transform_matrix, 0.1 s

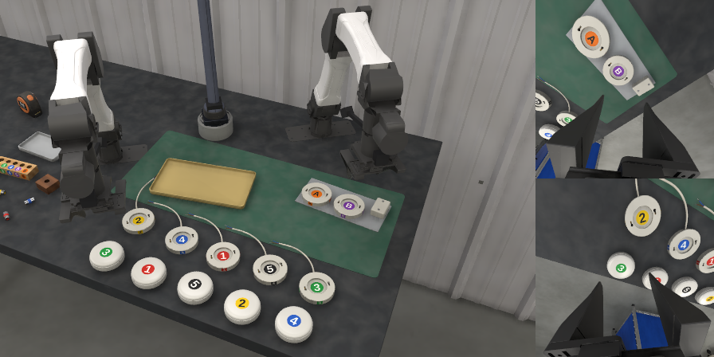R 404 -289 125, 8 3 -100, 0 100 3, 75. L 396 299 126, 7 1 -100, -2 100 1, 65. Camera 1273 -105 944, -73 15 -67, 20 98 0
right matrix: -0.997 0.001 0.077 0.404 0.003 0.999 0.033 -0.289 -0.077 0.033 -0.997 0.125; gripper: 0.075
left matrix: -0.997 -0.017 0.073 0.396 -0.016 1.000 0.013 0.299 -0.073 0.012 -0.997 0.126; gripper: 0.065

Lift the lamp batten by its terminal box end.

right matrix: -0.987 -0.050 0.152 0.425 -0.042 0.998 0.055 -0.263 -0.154 0.048 -0.987 0.122
left matrix: -0.990 0.061 0.128 0.397 0.060 0.998 -0.007 0.308 -0.128 0.001 -0.992 0.124; gripper: 0.059
